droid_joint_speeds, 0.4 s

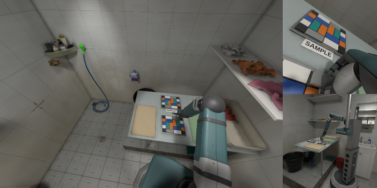R joints -12 64 96 -8 8, 603 135 899, -17 5 -98, 98 10 -16, 19, tips 15 22 124, 15 69 125, 7 44 68. Torso joints 840. Base. Camera 8 213 1790, 58 34 -74, 50 -86 0

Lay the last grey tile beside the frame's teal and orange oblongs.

[0.01, 0.07, -0.04, -0.03, -0.01, 0.96, 0.000, 0.000, 0.000, 0.000, 0.000, 0.000, 0.000, 0.000, 0.000, 0.000, 0.000, 0.000, 0.000]
